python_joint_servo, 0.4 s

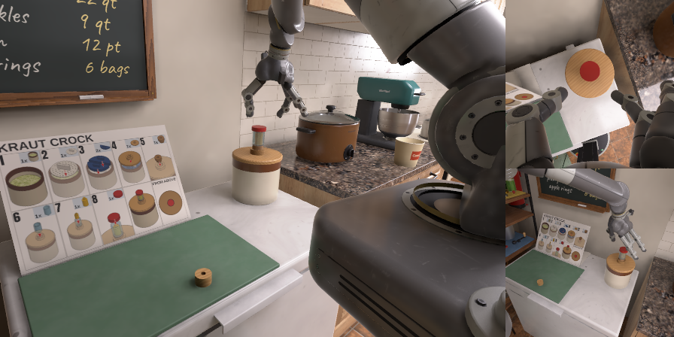R joints -24 42 -56 89 32 60 42, 731 -155 317, 34 -7 -94, -22 -98 -1, 79, tips 0 -52 176, 30 120 160, 0 50 178, -30 121 160. Torso joints 883. Camera -83 398 472, 80 -50 -34, -52 -85 5
arm.servo_j([-0.412, 0.740, -0.971, 1.545, 0.565, 1.048, 0.735])
arm.gripper.move(0.079)
arm.move_thumb(0.000, -0.052, 0.176)
arm.move_index(0.030, 0.120, 0.160)
arm.move_middle(0.000, 0.050, 0.178)
arm.move_ring(-0.030, 0.121, 0.160)
torso.move(0.883)

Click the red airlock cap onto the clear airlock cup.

arm.servo_j([-0.489, 0.644, -0.987, 1.713, 0.653, 0.864, 0.710])
arm.gripper.move(0.080)
arm.move_thumb(0.000, -0.054, 0.176)
arm.move_index(0.030, 0.125, 0.158)
arm.move_middle(0.000, 0.051, 0.178)
arm.move_ring(-0.030, 0.125, 0.157)
